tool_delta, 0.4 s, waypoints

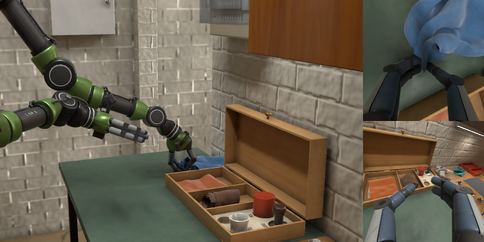R -115 345 1307, 95 29 -15, -6 -29 -96, 32, tips 0 -25 145, 12 24 147, -12 24 147. L 8 560 1655, 15 95 27, 98 -11 -14, 6, tips 0 12 146, 12 -11 147, -12 -12 147. Base. Camera 586, 0 23 97, 100 0 0

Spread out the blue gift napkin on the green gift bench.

R500500500500500500501t500500500i500500500m500500500 L499501500500500500494t500491500i500509500m500509500 B500500500
